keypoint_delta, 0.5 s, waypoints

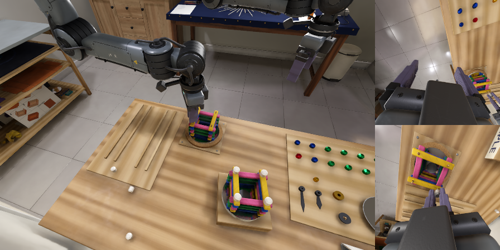R 2 431 407, 0 100 0, 21 0 -98, 14. L 364 336 515, 0 100 0, -71 0 -70, 94. Base. Camera 556, -3 76 65, 100 3 0

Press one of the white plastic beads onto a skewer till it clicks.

R500507499504499487497499515 B500500500
